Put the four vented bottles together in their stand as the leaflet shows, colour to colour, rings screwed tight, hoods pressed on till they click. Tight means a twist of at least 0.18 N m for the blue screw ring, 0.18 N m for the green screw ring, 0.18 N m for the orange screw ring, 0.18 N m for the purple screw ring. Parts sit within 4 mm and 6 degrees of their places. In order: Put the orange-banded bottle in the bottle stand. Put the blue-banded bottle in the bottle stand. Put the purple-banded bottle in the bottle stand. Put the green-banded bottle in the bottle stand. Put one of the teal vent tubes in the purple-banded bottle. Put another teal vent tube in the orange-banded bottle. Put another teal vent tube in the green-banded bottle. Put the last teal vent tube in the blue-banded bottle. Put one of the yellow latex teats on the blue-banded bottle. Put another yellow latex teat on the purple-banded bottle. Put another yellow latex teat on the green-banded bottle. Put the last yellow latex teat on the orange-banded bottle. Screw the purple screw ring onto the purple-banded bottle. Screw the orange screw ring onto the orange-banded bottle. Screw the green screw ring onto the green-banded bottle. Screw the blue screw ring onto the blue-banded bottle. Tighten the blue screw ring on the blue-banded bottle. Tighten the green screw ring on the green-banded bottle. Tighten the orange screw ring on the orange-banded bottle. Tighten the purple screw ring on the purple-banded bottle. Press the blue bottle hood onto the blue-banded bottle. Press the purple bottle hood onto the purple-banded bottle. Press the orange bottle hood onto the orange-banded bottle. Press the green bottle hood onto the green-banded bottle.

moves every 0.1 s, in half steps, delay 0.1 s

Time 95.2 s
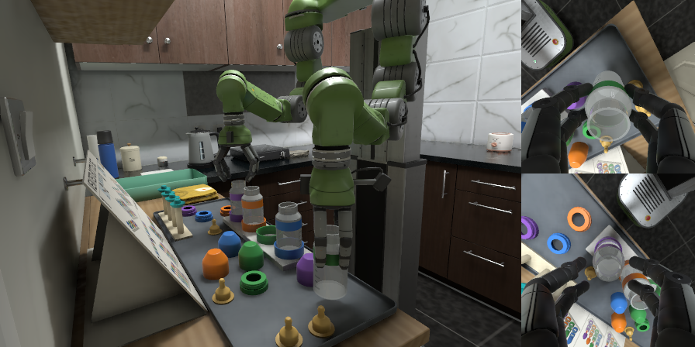C513 R480549470500600500597500475055t519464646i518536646m482536646r482465646e526505529 L523559372500600500484500401039t519528647i518473646m482472646r482528646e569511433

R438490525500520500500 L391464568500506500500
R409500535501530498500 L389484581500506500500
R387500544500538500500 L396494591500508500500
R375498550500544500500 L416498607502508501500
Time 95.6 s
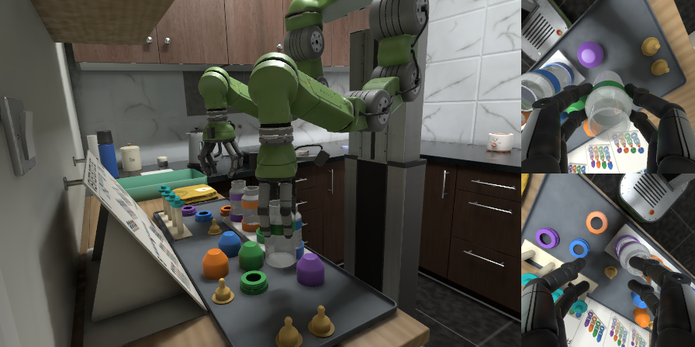C513 R462548476501600500590499456056t518464646i518536646m482536646r482465646e517503526 L500554387500600499480499402039t519528647i518473646m482472646r482528646e559507436

R374498551500544503500 L441498621502508501500
R375496550500544503500e419478490 L479498631502506501500
R378498549500544503500t500503500i500497500m500497500r500502500 L511498633502506501500e539516561
R385508547500542503500t500508500i500492500m500492500r500504500 L535500624502506501500e554518557
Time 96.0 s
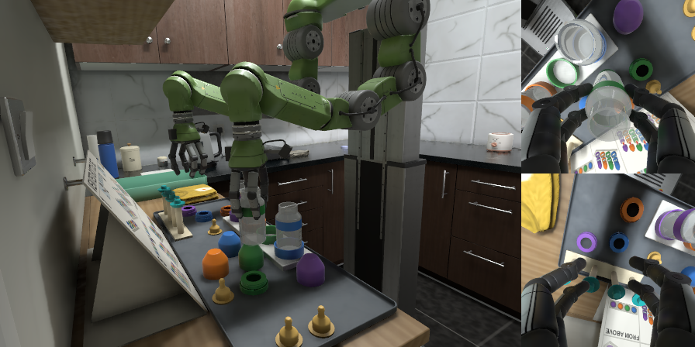C513 R435548486501600500571499430055t518464646i518535646m482536646r482465646e500499524 L493554413500600499475499403039t519528647i518473646m482472646r482528646e562508448

R400522541499536504500t500507500i500495500m500495500 L547504605503506500500
R425528528499526504500i500495500m500495500r500504500e448486502 L542510573503506500500
R454530517499516504500t500504500i500495500m500495500r500504500 L530520543
R479520507500508503500i500496500r500504500 L517518521
